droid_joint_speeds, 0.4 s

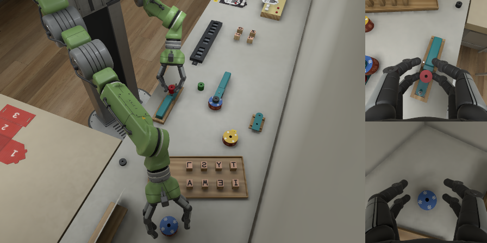R joints 5 36 38 12 145 56 -73, 799 -328 77, 59 -31 -75, -47 -88 0, 73, tips 18 -45 147, 18 44 147, -18 44 147, -18 -44 147. L joints -16 -51 62 97 46 -89 84, 414 17 69, 42 -46 -78, -74 -67 0, 21, tips 18 19 146, 18 -18 146, -18 -19 147, -18 19 147. Torso joints 707. Base. Camera 961 -431 874, -41 38 -83, 68 73 0

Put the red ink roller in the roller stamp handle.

[0.00, 0.00, 0.00, 0.00, 0.00, 0.00, 0.00, 0.42, 0.000, 0.000, 0.000, 0.000, 0.000, 0.000, 0.000, 0.000, 0.000, 0.000, 0.000, 0.000, 0.01, 0.05, -0.12, -0.07, -0.05, 0.18, -0.13, 0.83, 0.000, 0.000, 0.000, 0.000, 0.000, 0.000, 0.000, 0.000, 0.000, 0.000, -0.003, -0.001, 0.000, 0.000, 0.000, 0.000]
